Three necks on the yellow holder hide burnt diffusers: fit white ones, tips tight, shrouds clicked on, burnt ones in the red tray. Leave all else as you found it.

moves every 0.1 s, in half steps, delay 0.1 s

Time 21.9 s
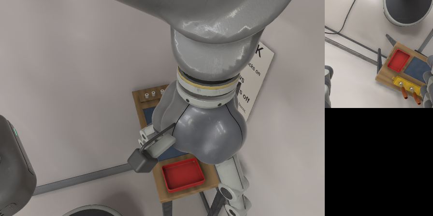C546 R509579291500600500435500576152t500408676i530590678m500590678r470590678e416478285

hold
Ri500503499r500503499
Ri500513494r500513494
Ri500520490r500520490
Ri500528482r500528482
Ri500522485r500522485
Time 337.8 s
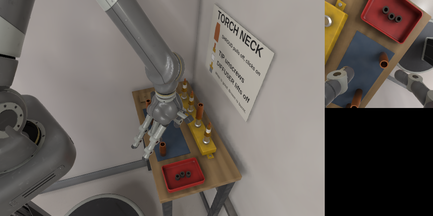C546 R497650362500600500429500429067t500446676i530624657m500536678r470621660e437504382

R490540497499496502500t500512500m500497500
R497530498t500512500
R498520499t500512500m500498500
R498510499t500502500i500500501m500496500
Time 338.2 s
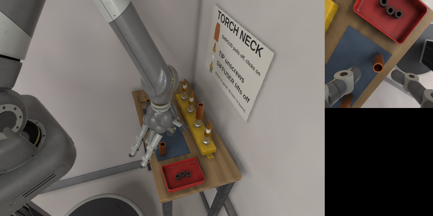C546 R494658362499600499433499426052t500456676i530624657m500531678r470621660e442508384

Rt500507498i500497503m500486496r500501499
Rt500505500i500500501m500501500r500504496
Rt500509499i500497502m500492498r500503498
R500502500t500503501i500501499m500507502r500505496
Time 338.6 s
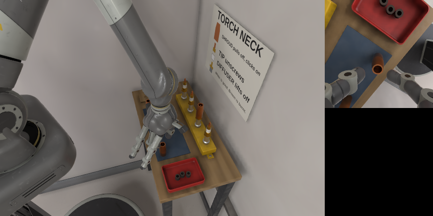C546 R493660361499600499432499426034t500465675i530623658m500523676r470620661e443509384

R501516503m500505501r500505496
R502536504r500502498
R502552501t500499500i500501499
R500560500
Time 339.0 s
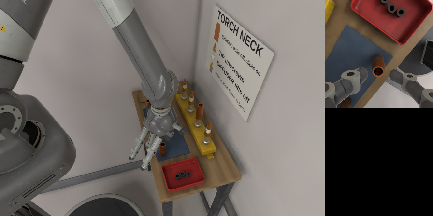C546 R494664362499600499432499426037t500468676i530624657m500529678r470624657e446512386

R500554500
R500542500t500503500m500498500
R500526500501498498500t500511500m500490500
Rt500512500m500489500
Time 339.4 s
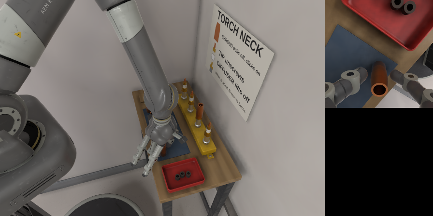C546 R494675362499600499432499426039t500468676i530624657m500530678r470624657e453521388

Rt500502500m500498500
Rt500508497i500497503m500487495r500497503
Rt500518492i500494505m500472487r500493506
Rt500527488i500493506m500461480
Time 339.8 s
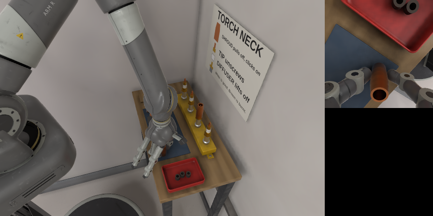C546 R494677362500600499433499426025t500475676i530624657m500523678r470624657e454521388

Ri500492506m500464482r500492506
Ri500492506m500463482r500492506
Ri500492506r500492506
Ri500492505r500492505
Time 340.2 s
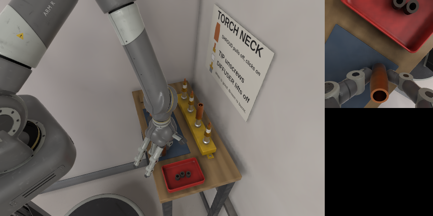C546 R494677362500600499433499426020t500477675i530615664m500521677r470615665e454521388

R500500500500502500500i500492505m500463481r500492505
Ri500492505r500492505
Ri500492505r500492505
Ri500492505
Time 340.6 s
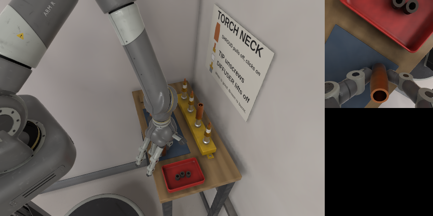C546 R494677362500600499432499426020t500477675i530606670m500521677r470606671e454522388

Ri500493504
hold
R500498500
R503482499
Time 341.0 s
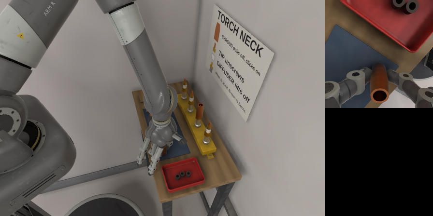C546 R494677362500600499432499426020t500477675i530598675m500521677r470600675e454522388

R506464501
R525444505
R550430510
R569426516
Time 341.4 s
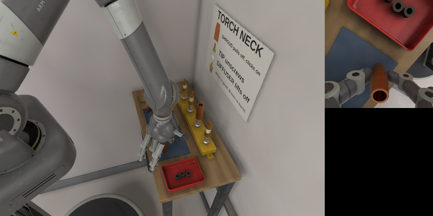C546 R496670362500600499432500426020t500477675i530597676m500521677r470600675e450517387

R580426518
R582426517
R582426517
R582426517
